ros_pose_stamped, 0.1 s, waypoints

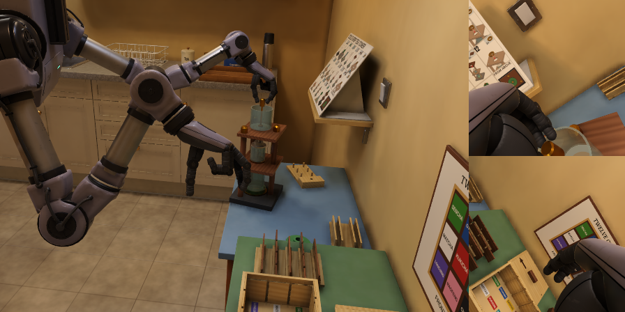R 431 -367 415, 7 -30 -95, 100 -4 8, 90, tips 15 -5 124, 25 99 125, 5 99 125, -11 40 66, -27 38 59. L 715 296 400, 0 0 -100, -97 23 0, 21, tips 15 -29 125, 22 -65 125, 5 -65 125, -11 -40 66, -27 -37 59. Base. Camera 300 -1056 792, 21 89 -40, 98 -21 5
right_pose: {position: {x: 0.4306, y: -0.3666, z: 0.4153}, orientation: {x: 0.718, y: 0.679, z: -0.079, w: 0.132}}
right_gripper: {position: 0.0896}
right_thumb: {thumb_x: 0.0145, thumb_y: -0.0055, thumb_z: 0.1245}
right_index: {index_x: 0.0253, index_y: 0.0990, index_z: 0.1255}
right_middle: {middle_x: 0.0050, middle_y: 0.0992, middle_z: 0.1251}
right_ring: {ring_x: -0.0113, ring_y: 0.0399, ring_z: 0.0659}
right_little: {little_x: -0.0271, little_y: 0.0378, little_z: 0.0595}
left_pose: {position: {x: 0.7147, y: 0.2957, z: 0.4005}, orientation: {x: -0.620, y: 0.785, z: 0.000, w: 0.001}}
left_gripper: {position: 0.0207}
left_thumb: {thumb_x: 0.0148, thumb_y: -0.0290, thumb_z: 0.1245}
left_index: {index_x: 0.0220, index_y: -0.0647, index_z: 0.1250}
left_middle: {middle_x: 0.0050, middle_y: -0.0648, middle_z: 0.1251}
left_ring: {ring_x: -0.0113, ring_y: -0.0397, ring_z: 0.0657}
left_little: {little_x: -0.0270, little_y: -0.0372, little_z: 0.0591}
base: {forward: 0.0000, left: 0.0000, turn_left: 0.000}

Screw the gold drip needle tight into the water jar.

right_pose: {position: {x: 0.4310, y: -0.3662, z: 0.4151}, orientation: {x: 0.716, y: 0.681, z: -0.078, w: 0.132}}
right_thumb: {thumb_x: 0.0147, thumb_y: -0.0048, thumb_z: 0.1245}
right_index: {index_x: 0.0249, index_y: 0.0989, index_z: 0.1255}
right_middle: {middle_x: 0.0050, middle_y: 0.0984, middle_z: 0.1251}
right_ring: {ring_x: -0.0114, ring_y: 0.0402, ring_z: 0.0656}
right_little: {little_x: -0.0274, little_y: 0.0378, little_z: 0.0590}
left_pose: {position: {x: 0.7148, y: 0.2952, z: 0.4002}, orientation: {x: -0.618, y: 0.786, z: 0.000, w: 0.002}}
left_gripper: {position: 0.0209}
left_thumb: {thumb_x: 0.0150, thumb_y: -0.0288, thumb_z: 0.1243}
left_index: {index_x: 0.0220, index_y: -0.0653, index_z: 0.1252}
left_middle: {middle_x: 0.0050, middle_y: -0.0634, middle_z: 0.1241}
left_ring: {ring_x: -0.0116, ring_y: -0.0397, ring_z: 0.0652}
left_little: {little_x: -0.0274, little_y: -0.0376, little_z: 0.0596}
base: {forward: 0.0001, left: -0.0002, turn_left: 0.000}
